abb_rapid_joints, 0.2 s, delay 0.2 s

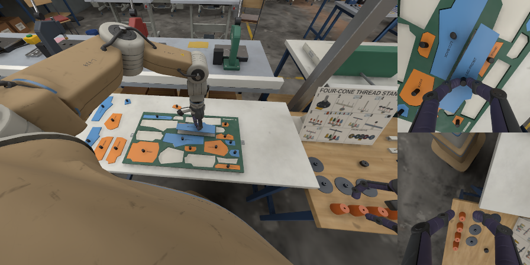R joints 119 55 -122 121 -75 9 120, 329 -359 179, 0 1 -100, 84 54 0, 34, tips 0 -26 146, 0 25 146. L joints 89 22 -111 78 -69 3 19, 434 230 62, -1 1 -100, 61 79 0, 8, tips 0 12 146, 0 -13 146. Torso joints 564. Base. Head 28 56. Camera 82 31 601, 49 26 -83, 47 -88 0
T_ROB_R: MoveAbsJ [118.6,55.4,-121.5,120.8,-75.1,9.4,119.6], vmax, fine, tool0;
T_ROB_R: g_MoveTo 33.9;
T_ROB_R: Set_thumb [0.0,-25.5,145.5];
T_ROB_R: Set_index [0.0,25.0,146.2];
T_ROB_L: MoveAbsJ [89.2,21.9,-111.3,78.0,-68.9,3.4,19.2], vmax, fine, tool0;
T_ROB_L: g_MoveTo 7.5;
T_ROB_L: Set_thumb [0.0,11.6,145.5];
T_ROB_L: Set_index [0.0,-12.5,146.3];
Set_torso [563.7];
Set_base [0.0,0.0,0.0];
Set_head [27.9,56.0];

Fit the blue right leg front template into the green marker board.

T_ROB_R: MoveAbsJ [118.5,55.4,-121.6,120.7,-75.0,9.3,119.6], vmax, fine, tool0;
T_ROB_R: g_MoveTo 34.2;
T_ROB_R: Set_thumb [0.0,-25.6,145.5];
T_ROB_R: Set_index [0.0,26.0,146.0];
T_ROB_L: MoveAbsJ [86.3,20.2,-112.5,74.4,-66.0,2.8,18.9], vmax, fine, tool0;
T_ROB_L: g_MoveTo 0.0;
T_ROB_L: Set_thumb [0.0,1.8,141.8];
T_ROB_L: Set_index [0.0,3.6,139.3];
Set_torso [564.8];
